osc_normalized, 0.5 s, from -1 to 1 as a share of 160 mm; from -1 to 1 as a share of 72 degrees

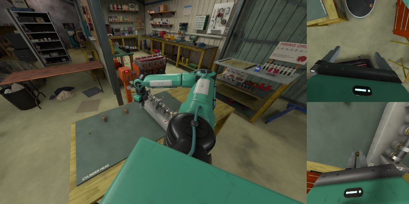R 409 -579 159, 1 -1 -100, -12 -99 1, 11. L 378 297 574, -1 0 -100, -57 82 1, 110. Base. Head -66 38. Camera 89 -79 666, 32 -71 -62, -91 -41 0

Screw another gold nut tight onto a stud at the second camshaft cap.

[-0.327, -0.429, 0.329, -0.001, 0.006, 0.260, 1.00, 0.000, -0.002, 0.001, 0.000, 0.000, 0.000, -1.00, 0.000, 0.000, 0.000, 0.000, 0.000]
